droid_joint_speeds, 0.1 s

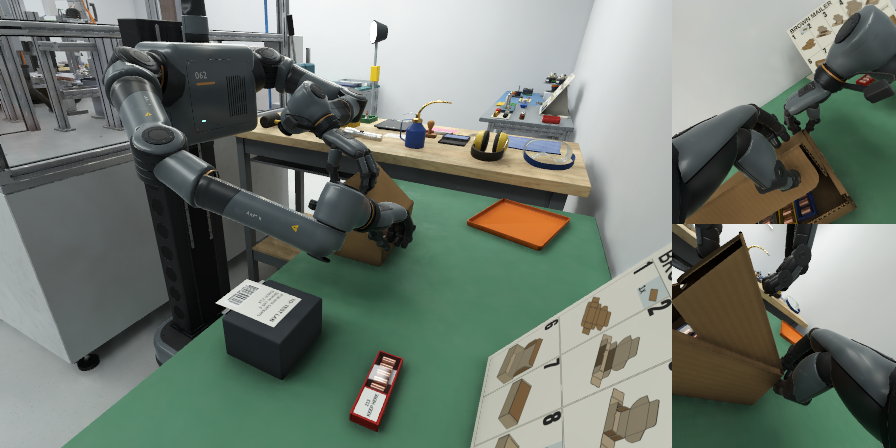R joints 56 38 -61 47 -43 54 92, 681 -66 886, 10 37 -92, 25 89 38, 5, tips 17 36 123, 24 58 125, 6 58 125, -14 58 121. L joints 63 35 -69 114 25 -90 93, 564 -43 977, 16 -9 -98, -98 -9 -16, 45, tips 17 -14 123, 26 -76 124, 6 -76 125, -15 -76 121. Torso joints 638. Base. Camera 948 -728 1275, -47 76 -44, 84 54 3

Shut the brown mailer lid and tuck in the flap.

[-0.01, 0.01, 0.00, 0.01, 0.00, -0.01, 0.00, 0.96, 0.000, 0.000, 0.000, 0.000, 0.000, 0.000, 0.000, 0.000, 0.000, 0.000, 0.000, 0.000, -0.02, 0.01, -0.02, 0.03, -0.05, 0.00, 0.02, 0.56, 0.000, 0.000, 0.000, 0.000, 0.000, 0.000, 0.000, 0.000, 0.000, 0.000, 0.000, 0.000, 0.000, 0.000, 0.000, 0.00]
